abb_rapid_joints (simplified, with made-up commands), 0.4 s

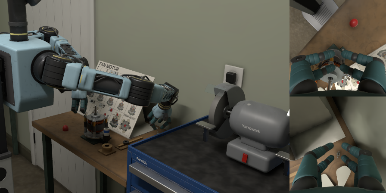R joints 73 42 -90 68 105 -52 41, 604 -188 50, 21 45 -87, 91 -42 0, 18, tips 19 -17 131, 19 17 131, -19 17 131, -19 -17 131. L joints 94 22 -106 122 85 -76 -33, 316 18 107, 0 0 -100, 67 74 0, 12, tips 19 15 109, 19 -14 109, -19 -13 109, -19 12 109. Torso joints 725. Base. Camera -509 -1252 705, 66 68 -32, 73 -68 3
T_ROB_R: MoveAbsJ [72.6,41.6,-89.9,67.8,104.9,-52.4,41.4], v10, fine, tool0;
T_ROB_R: g_MoveTo 17.7;
T_ROB_R: Set_thumb [18.6,-17.1,130.8];
T_ROB_R: Set_index [18.6,16.7,130.8];
T_ROB_R: Set_middle [-18.6,16.9,131.1];
T_ROB_R: Set_ring [-18.6,-17.1,131.1];
T_ROB_L: MoveAbsJ [94.1,22.0,-105.9,121.5,85.4,-75.6,-32.7], v10, fine, tool0;
T_ROB_L: g_MoveTo 12.1;
T_ROB_L: Set_thumb [18.5,14.6,109.0];
T_ROB_L: Set_index [18.6,-13.7,109.2];
T_ROB_L: Set_middle [-18.6,-12.9,109.0];
T_ROB_L: Set_ring [-18.6,12.1,109.3];
Set_torso [725.4];
Set_base [0.0,0.0,0.0];

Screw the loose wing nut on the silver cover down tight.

T_ROB_R: MoveAbsJ [72.7,41.7,-89.9,68.1,104.8,-52.3,41.6], v10, fine, tool0;
T_ROB_R: g_MoveTo 17.8;
T_ROB_R: Set_thumb [18.6,-17.2,130.7];
T_ROB_R: Set_index [18.6,16.3,130.9];
T_ROB_R: Set_middle [-18.6,17.3,130.8];
T_ROB_R: Set_ring [-18.6,-16.8,131.6];
T_ROB_L: MoveAbsJ [92.5,20.4,-103.7,123.0,81.6,-75.4,2.5], v50, fine, tool0;
T_ROB_L: g_MoveTo 19.0;
T_ROB_L: Set_thumb [18.5,17.8,108.5];
T_ROB_L: Set_index [18.6,-17.5,108.5];
T_ROB_L: Set_middle [-18.6,-17.5,109.0];
T_ROB_L: Set_ring [-18.6,17.0,109.0];
